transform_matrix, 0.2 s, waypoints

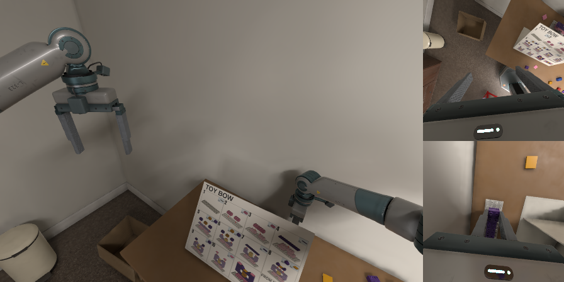R 680 -343 833, 0 -1 -100, -82 57 0, 30. L 598 312 1279, 0 0 -100, 0 -100 0, 128. Base. Camera 147 2 1569, 86 1 -50, 2 -100 0
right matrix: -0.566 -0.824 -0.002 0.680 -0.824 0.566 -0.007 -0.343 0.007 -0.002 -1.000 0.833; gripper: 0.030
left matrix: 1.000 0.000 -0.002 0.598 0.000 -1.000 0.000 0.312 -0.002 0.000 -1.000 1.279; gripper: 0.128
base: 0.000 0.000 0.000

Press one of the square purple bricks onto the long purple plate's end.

right matrix: -0.566 -0.824 -0.001 0.678 -0.824 0.566 -0.007 -0.343 0.007 -0.003 -1.000 0.822; gripper: 0.000
left matrix: 1.000 0.000 -0.003 0.598 0.000 -1.000 -0.001 0.312 -0.003 0.001 -1.000 1.279
